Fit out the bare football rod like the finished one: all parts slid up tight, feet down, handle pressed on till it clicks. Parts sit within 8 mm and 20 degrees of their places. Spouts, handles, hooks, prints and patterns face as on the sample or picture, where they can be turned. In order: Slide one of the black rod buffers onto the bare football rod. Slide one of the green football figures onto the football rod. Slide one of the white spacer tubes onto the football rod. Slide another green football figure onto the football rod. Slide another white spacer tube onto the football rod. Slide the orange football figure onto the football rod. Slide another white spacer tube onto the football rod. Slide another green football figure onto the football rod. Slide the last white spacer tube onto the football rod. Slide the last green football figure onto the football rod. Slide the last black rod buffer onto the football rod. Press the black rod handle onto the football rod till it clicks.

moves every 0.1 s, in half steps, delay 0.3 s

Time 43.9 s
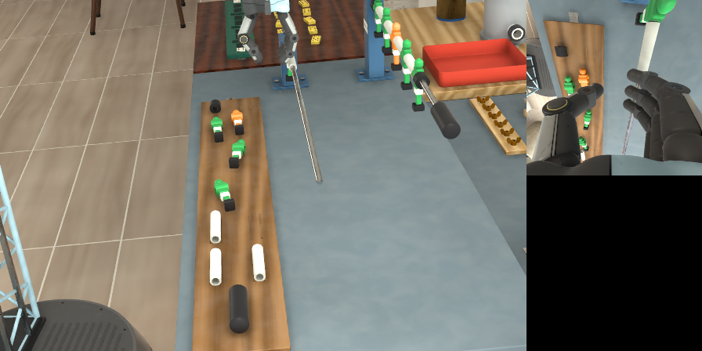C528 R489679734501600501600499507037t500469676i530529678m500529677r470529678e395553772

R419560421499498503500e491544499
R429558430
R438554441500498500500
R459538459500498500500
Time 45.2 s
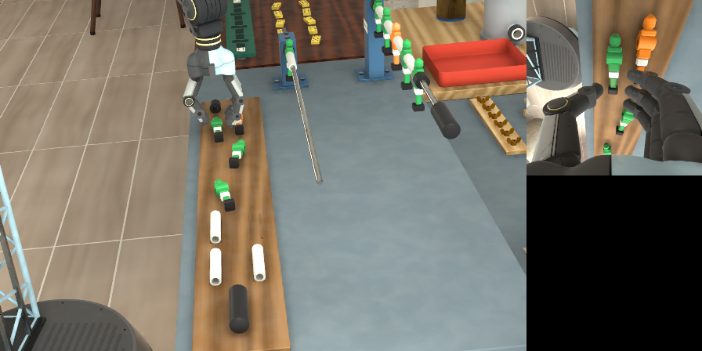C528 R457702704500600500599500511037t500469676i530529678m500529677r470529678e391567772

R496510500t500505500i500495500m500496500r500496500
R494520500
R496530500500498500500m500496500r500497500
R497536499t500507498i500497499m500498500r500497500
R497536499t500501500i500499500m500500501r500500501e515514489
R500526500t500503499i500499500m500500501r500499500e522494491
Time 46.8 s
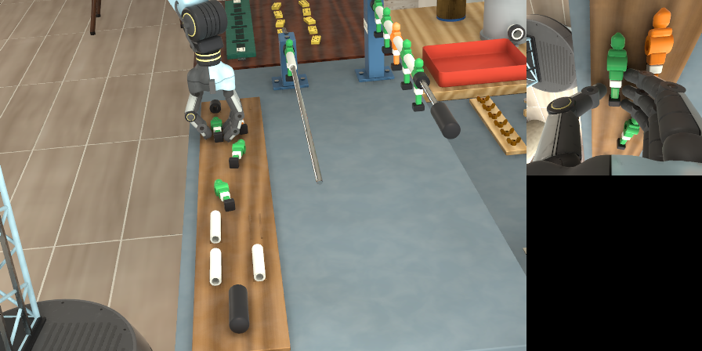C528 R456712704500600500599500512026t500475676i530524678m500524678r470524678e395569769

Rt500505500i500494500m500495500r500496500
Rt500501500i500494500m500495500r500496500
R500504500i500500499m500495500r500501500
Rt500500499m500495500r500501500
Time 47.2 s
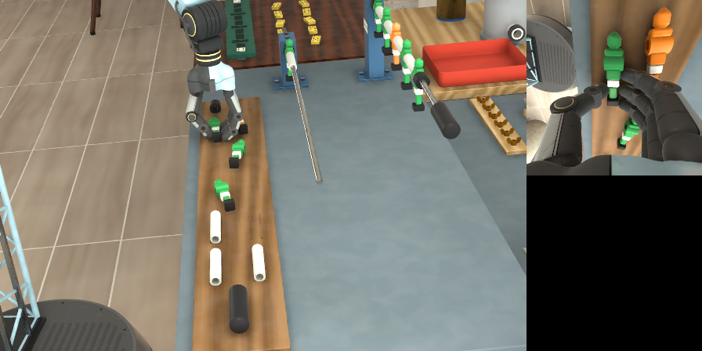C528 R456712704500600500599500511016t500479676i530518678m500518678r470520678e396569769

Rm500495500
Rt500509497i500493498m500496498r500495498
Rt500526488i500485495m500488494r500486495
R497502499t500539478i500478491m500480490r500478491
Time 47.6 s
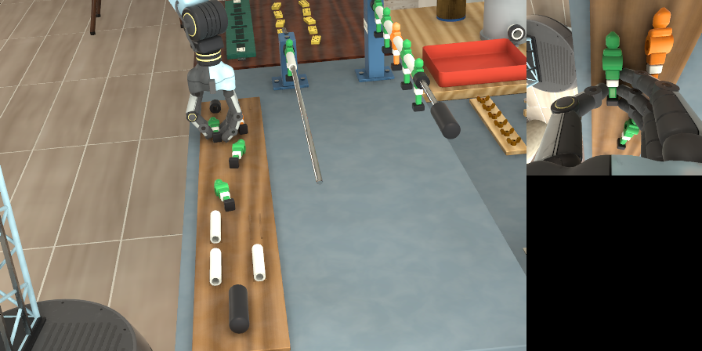C528 R456712704500600500599500511011t500479676i530517678m500514678r470519678e396568769

R499496498500502500500t500541475i500477490m500478489r500477490
R501488491500504500500
R503470475499508498500t500539476
R505456455498516496500t500539477m500477489r500477490e516476496
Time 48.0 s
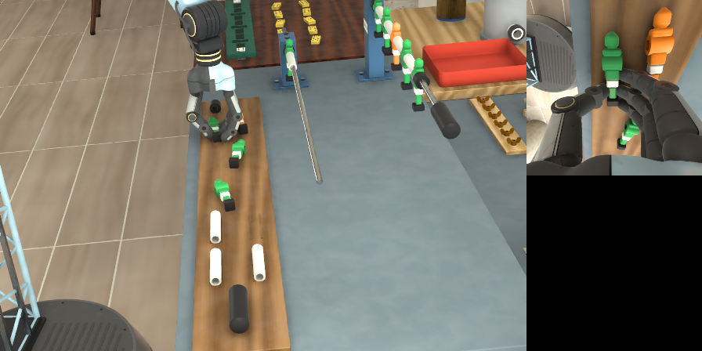C528 R456712704500600500599500512008t500481675i530515677m500512678r470517677e396569769

R508444432500526496500i500476489e531472487
R513440412500532496500e547470478
R519444396500536496500e565472464
R526454387500538494500e576478453
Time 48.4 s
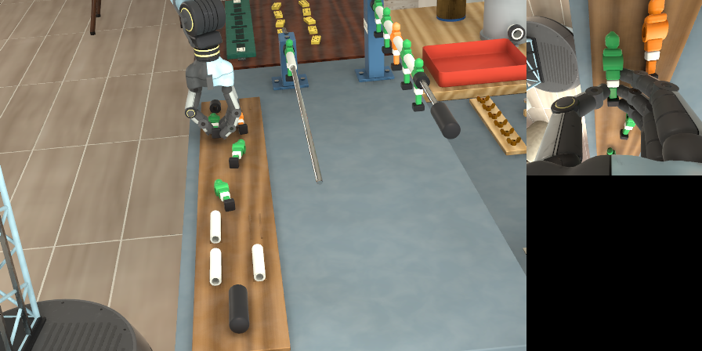C528 R456707699501600500600499505007t500482674i530515678m500512678r470517677e398565769

R534464384500538494500e584486441
R535472381500538494500e583494435
R538474380501538493500e586496425
R538476380501538493500e583496419
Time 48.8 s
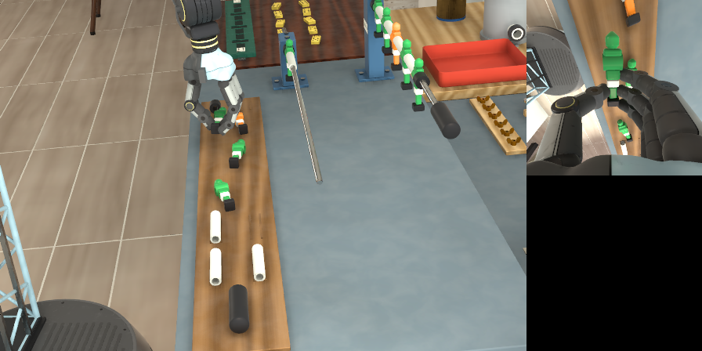C528 R460695678505600499598494479007t500482674i530515677m500512678r470517677e410559762

R541478381501538493500e579498415
R539478382501538493500e576492412
R539476382503538492500e572494407
R538474380503540492500e566490405
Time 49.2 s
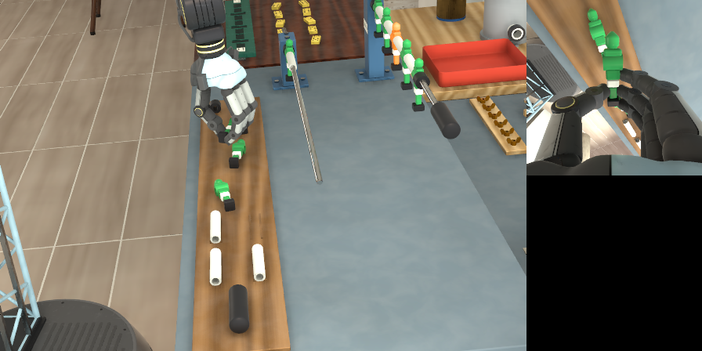C528 R468689653510600498588491453007t500482674i530515677m500512678r470517677e428558746

R538476380503538492500e562488400
R541476381502538490500e557484398
R539476382504538490500e551488394
R539476382505538491500e545490394
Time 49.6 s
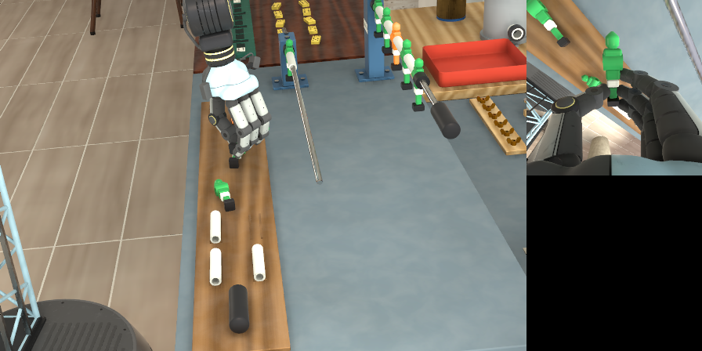C528 R476684627514599497570488430007t500482674i530515677m500512678r470517677e444556726

R539478382505538491500e539490392
R540486388505538491500e533488397
R542502409505538491500e524498412
R546522433505536491500e515512428
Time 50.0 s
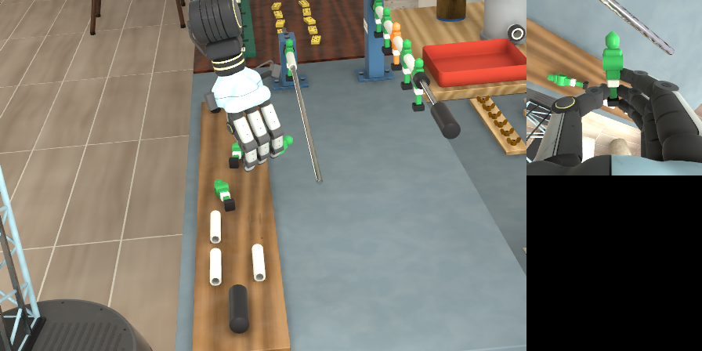C528 R484679601519598496547487413007t500482674i530515677m500512678r470517677e455553703

R545544464505532491500t500538478e509522449
R543556488505528491500e504530464
R531552502504522494500e500530485
R520536507500514496500
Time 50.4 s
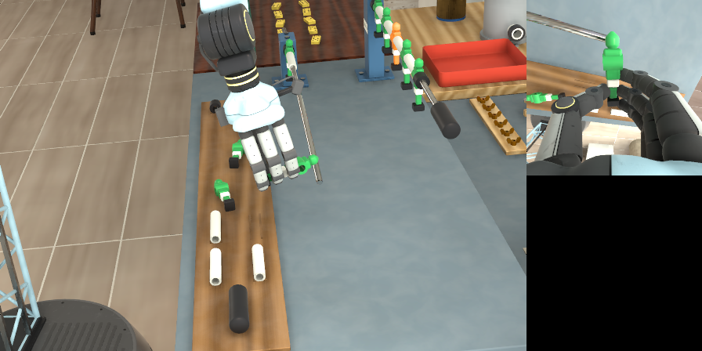C528 R493680581523597495520490403007t500482674i530515677m500512678r470517677e460553683

R509518507
hold
hold
hold
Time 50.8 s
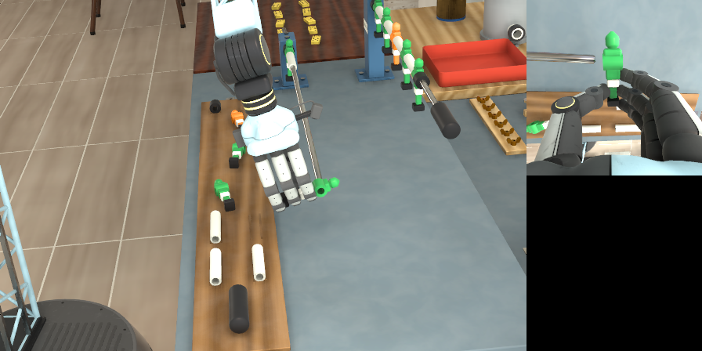C528 R500690580525596494504492400007t500482674i530515677m500512678r470517677e461558678

R500500500502500499500
hold
R500500500
hold
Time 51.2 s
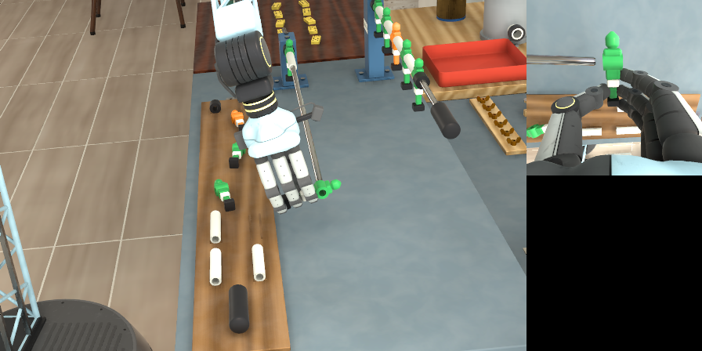C528 R500690580526596493503492400007t500482674i530515677m500512678r470517677e461559678

Ri500475489r500476490
hold
hold
hold
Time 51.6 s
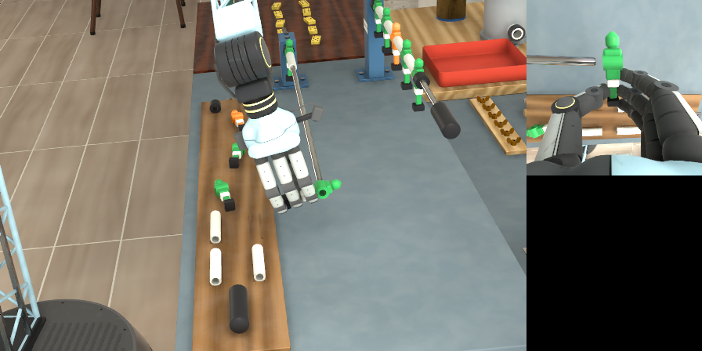C528 R501691580526596494503493400007t500482674i530515677m500512678r470517677e461559678

R499500503
R499498507500502500500
R499498509
R499498513503502501500
R498500520
R497498525500500500500
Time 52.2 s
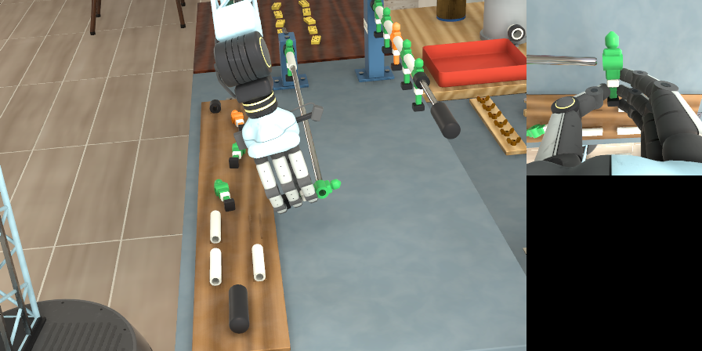C528 R500690581526596494502493400007t500482674i530514678m500512678r470517677e461558678

R497498529500496500500t500537479i500475488e495502528
R498500538500494500500i500473486e493498535
R497500540e493496535
R497500540500496500500
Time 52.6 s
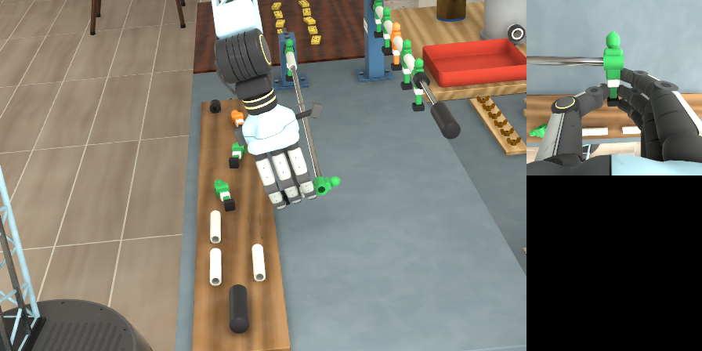C528 R500690584526596494501493400007t500482674i530515678m500512678r470517677e460557681

R498500536
R498500527
R500500520
hold
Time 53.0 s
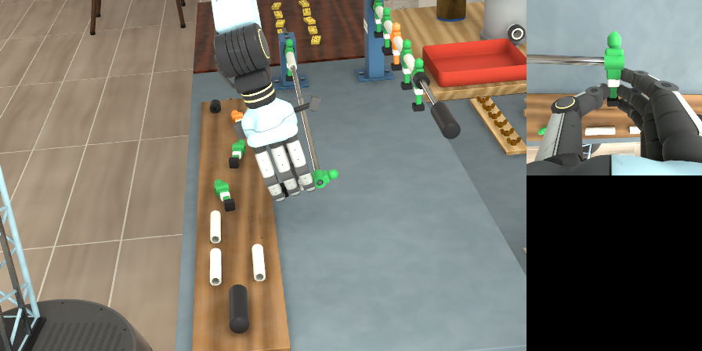C528 R500690591526596494503493400007t500482674i530515678m500512678r470516677e459556687

hold
R499500503
hold
Rt500529486i500479491m500482492r500482493
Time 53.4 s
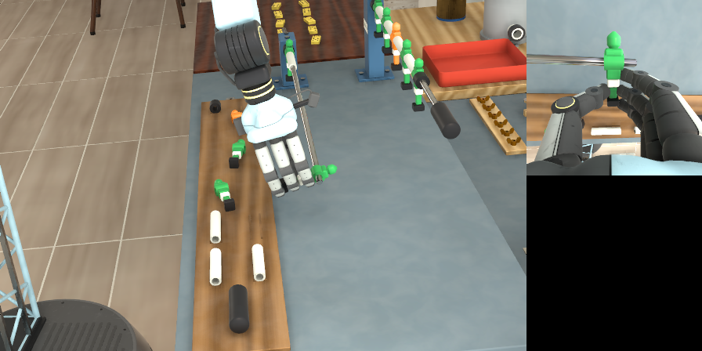C528 R500690595526596494504493400007t500482674i530515678m500512678r470517677e459555690

R499498503t500510496i500493497m500494498r500494498
R498496501t500499500i500500501m500501500r500501500
R494490500i500501500
R486484502r500501500
R473476507t500500499i500500499m500500499r500501500e495484524
R461474514t500498500i500501499m500502500r500503500
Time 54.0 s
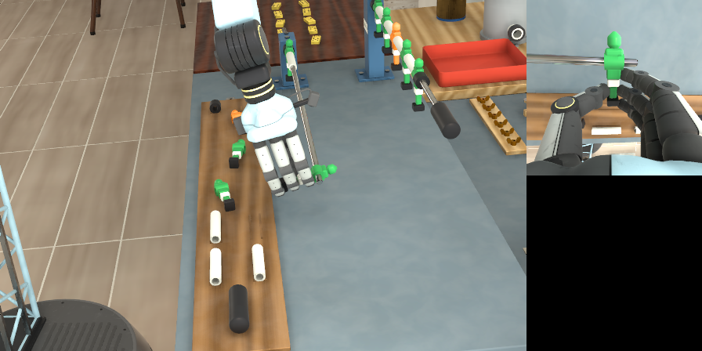C528 R500690595526596495504493400009t500481675i530517678m500513678r470517678e459555690

R446490527t500493500i500507499m500508499r500507500
R442510533t500489500i500511499m500511498r500510500e489506535
R460542528t500491500i500509500m500511499r500508500
R484566518t500495500
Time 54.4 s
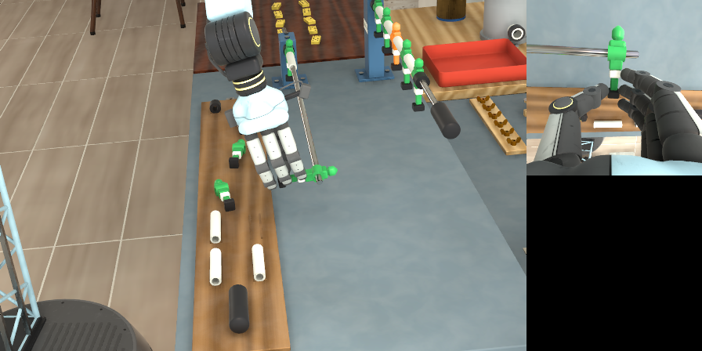C528 R495686597526596494505493400019t500478675i530518678m500520679r470519678e458552694

R511576506m500501500
R533572501e499554483
R546556502
R550540505
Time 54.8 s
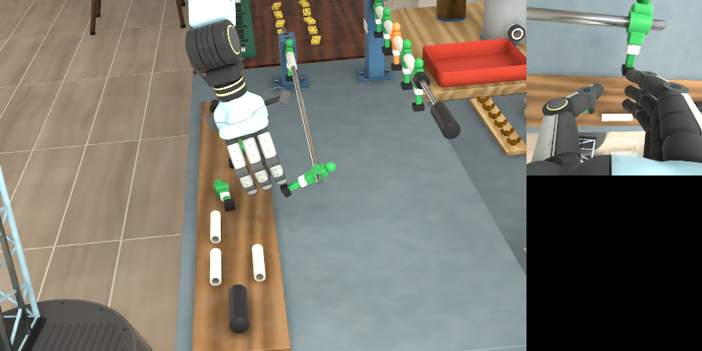C528 R486693603526596494505493400037t500469675i530528678m500529678r470528678e456557698

R540520503
R524508501
hold
R503500501
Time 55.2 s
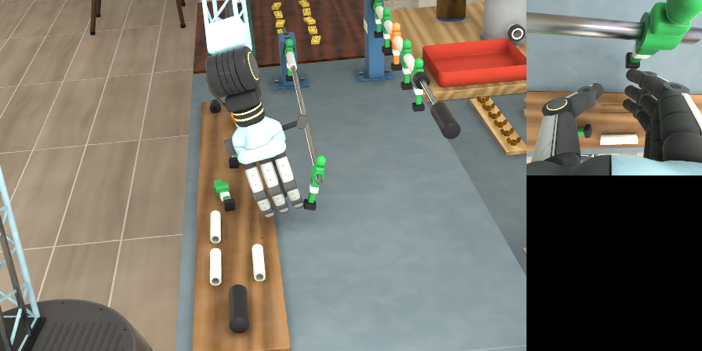C528 R495706603526596495505493400037t500469675i530528678m500529678r470529678e457565694

hold
hold
R495496498496492502500
R486494497495482504500
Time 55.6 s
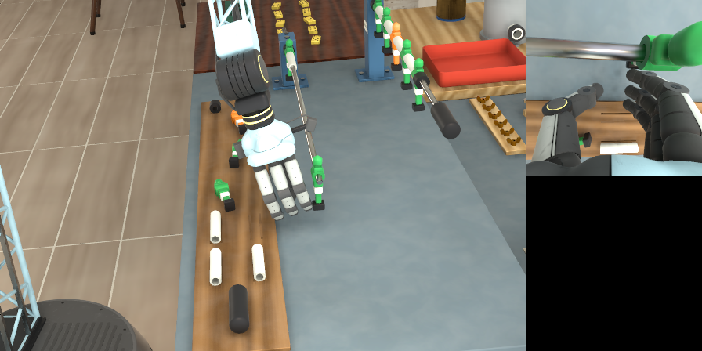C528 R498707603526596495505493400037t500469675i530528678m500529678r470529678e457566693

R474488494494468507500e493514518
R461484490491456510500e490522522
R450480489490444513500e487526525
R445478488488436514500e486530523
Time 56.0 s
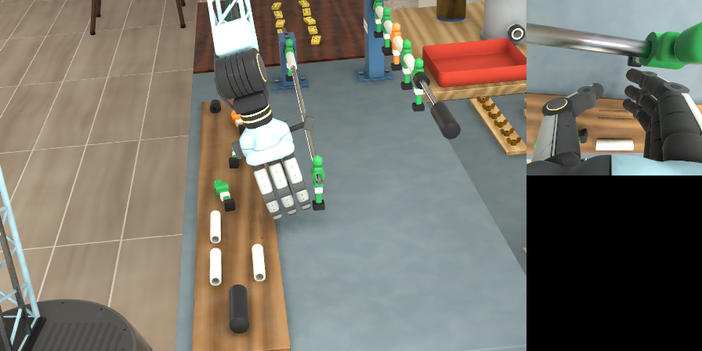C528 R496706603525597495514491401037t500469675i530528678m500529678r470529678e456566694

R442480485490432513500e486530523
R442482485493430514500e485538517
R441486484494430516500e486540513
R439494484494430516500e483546511
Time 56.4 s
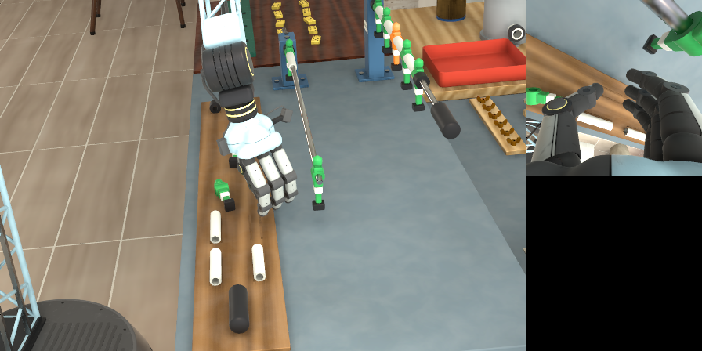C528 R485702601518598496554487417037t500469675i530528678m500529678r470529678e454571699

R440502486497430512500e484546504
R442510485498432512500e483552501
R449512487498438512500e490536496
R454514489500446511500e503508486
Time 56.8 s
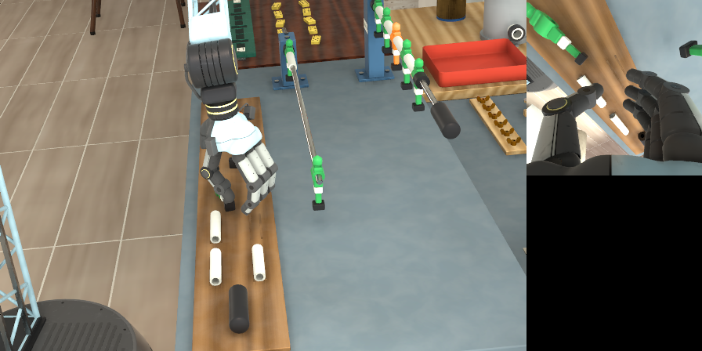C528 R472699598509600498589491456037t500469675i530528678m500529678r470529678e451580703

R466510492501462508500e507494486
R478506494500476506500e501504493
hold
R498500501
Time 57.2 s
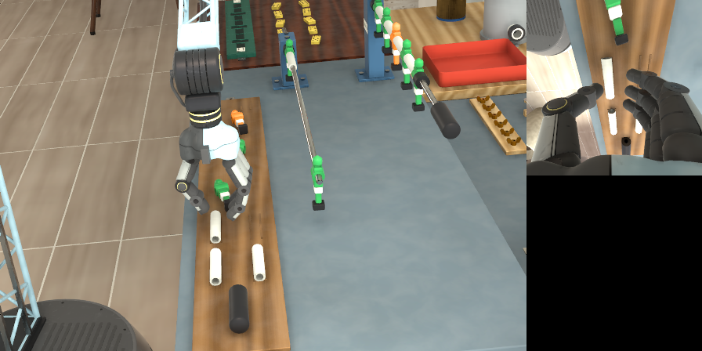C528 R462702596502600500600498498037t500469675i530528678m500529678r470529678e449587702

R500500500500500500500
hold
hold
hold
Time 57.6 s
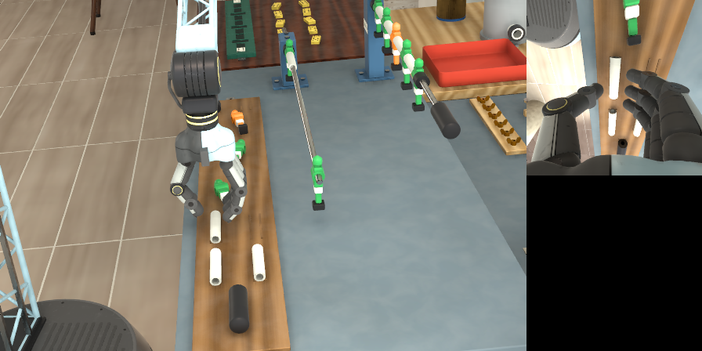C528 R460702595500600500600500505037t500469675i530528678m500529678r470529678e449587701

hold
R500510500t500502500i500497500m500497500r500497500
R500522500t500503500i500495500m500496500r500496500
R499536498r500496500
R499542498t500503500m500496500r500496500e503508481
R500536500t500503500e509494479
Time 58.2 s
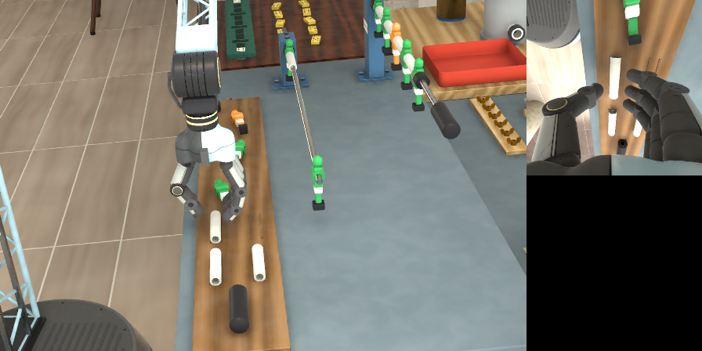C528 R460703595500600500600500505036t500469675i530528678m500528678r470528678e449587701

R501522502t500501500i500499500m500499500r500499500e510486483
R500510500t500511496i500493498m500495498r500494498e507490491
Rt500501500i500499500m500500501r500500501
Rt500504500i500498500m500498500r500498500
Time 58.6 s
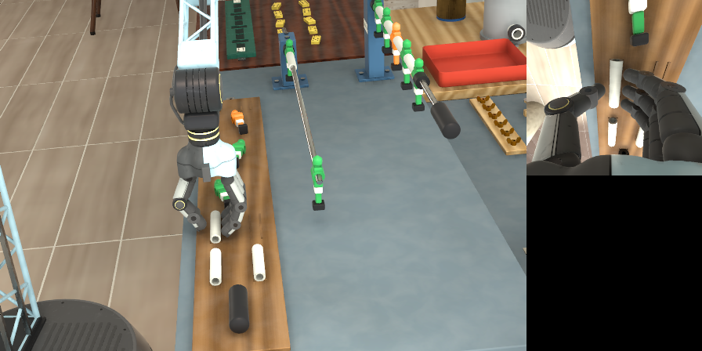C528 R460711595500600500600500505028t500472675i530523678m500524678r470523678e449589697

Rt500511497i500495499m500494499r500494499
Rt500498502i500500501m500500501r500500501
Ri500497501m500498501r500497501
R500502500t500503500i500498500m500498500r500498500
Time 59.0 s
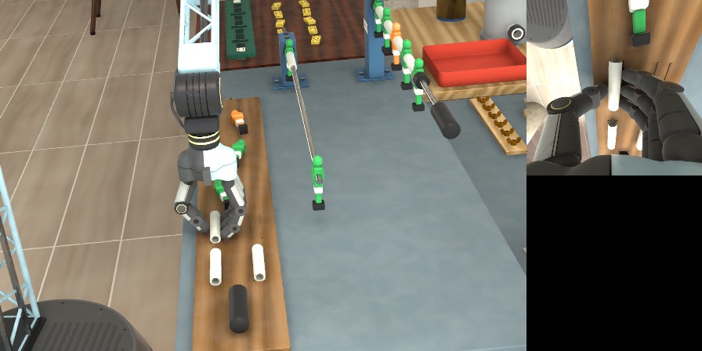C528 R460712595500600500600500505022t500477674i530521677m500522677r470521677e450587696

Rt500522491i500488496m500488496r500488496
Rt500538480i500480492m500480492r500480492
Rt500539477i500477490m500478491r500477490
Rt500537478i500476490r500476490
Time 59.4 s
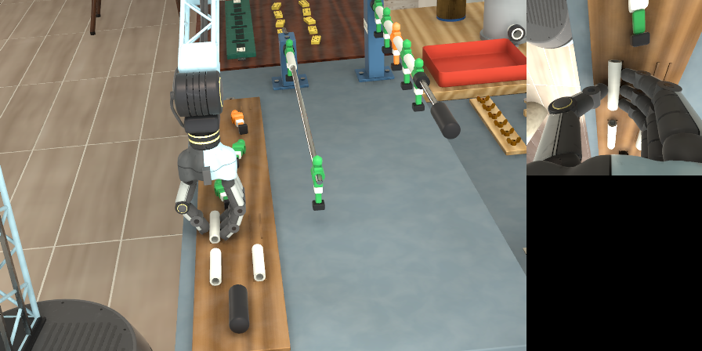C528 R460712595500600500600500505019t500477675i530519678m500519678r470519678e450587696

hold
R500500500m500477490
R501494497t500536479
R506484493
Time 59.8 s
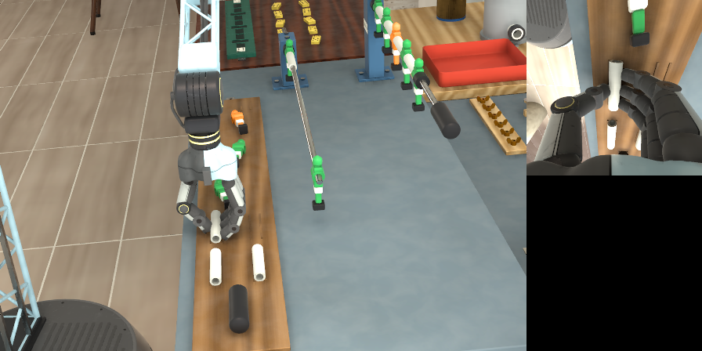C528 R460712595500600500600500505012t500482674i530518678m500518677r470518677e450587696

R520466481
R537450469e515476479
R560438451e519470464
R579432441e525464446
R597432436e525468435
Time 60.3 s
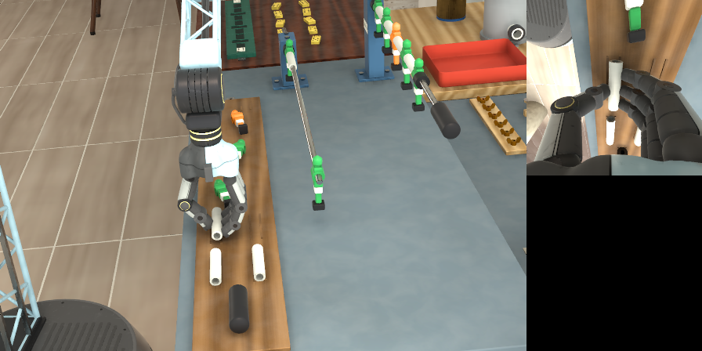C528 R462709593500600500600500505012t500482674i530518678m500518677r470518678e451585695

R604442439e520476435
R615454449e516482435
R621466462e512486436
R616480477e508496442
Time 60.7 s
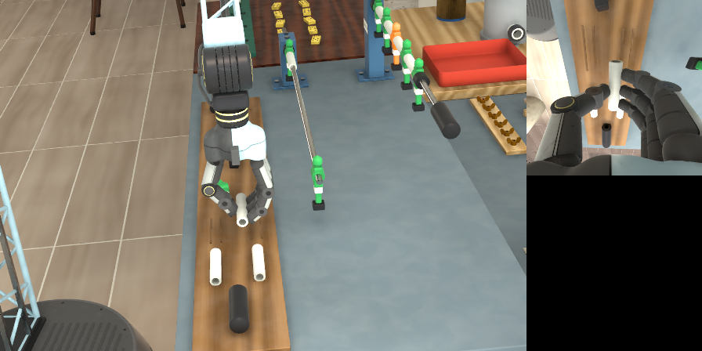C528 R478695582499600500600500505012t500482674i530518678m500518677r470518678e456578685

R602488490e506498452
R575494497e503500466
R548498501e500502480
R522502501
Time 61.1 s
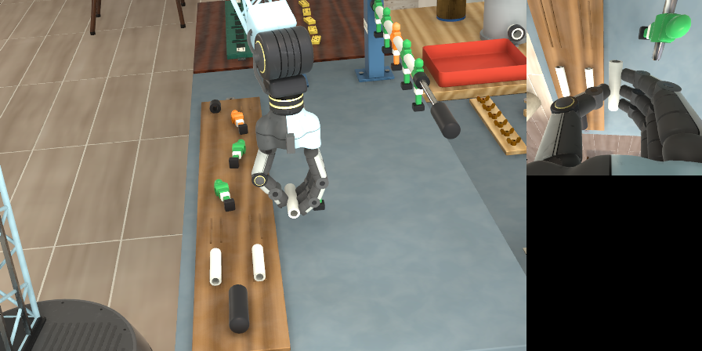C528 R502687573499600500600501505012t500482674i530518678m500518677r470518678e459576671

hold
hold
hold
hold
